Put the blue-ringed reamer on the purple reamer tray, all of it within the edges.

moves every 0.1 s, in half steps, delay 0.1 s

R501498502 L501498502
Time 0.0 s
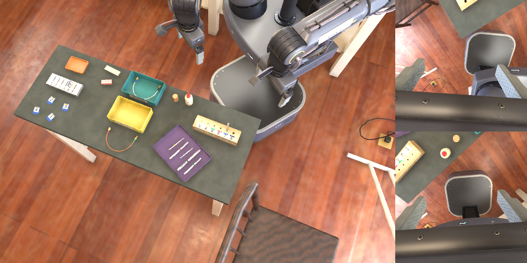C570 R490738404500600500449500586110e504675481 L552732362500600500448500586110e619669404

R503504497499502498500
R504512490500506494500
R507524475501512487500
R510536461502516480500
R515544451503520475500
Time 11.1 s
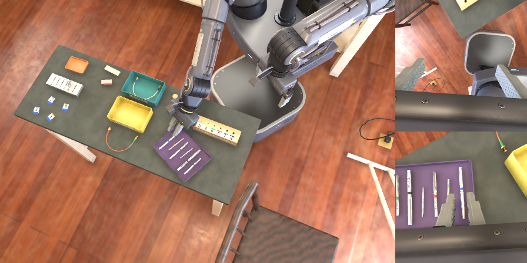C570 R472791350457582461432499573017e516704438 L552732362500600500448500586110e619669404

R516452517
R510474513
R505488507
hold
R501498502
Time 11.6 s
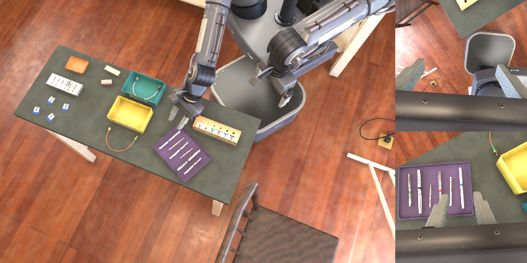C570 R475780353457582461432499573040e518695443 L552732362500600500448500586110e619669404

hold
hold
hold
hold
hold
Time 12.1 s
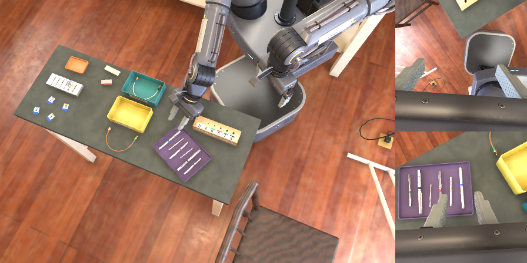C570 R475780353457582461432499573040e518695443 L552732362500600500448500586110e619669404

hold
hold
hold
hold
hold
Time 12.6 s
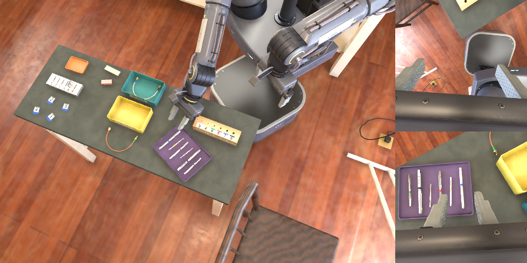C570 R475780353457582461432499573040e518695443 L552732362500600500448500586110e619669404

done
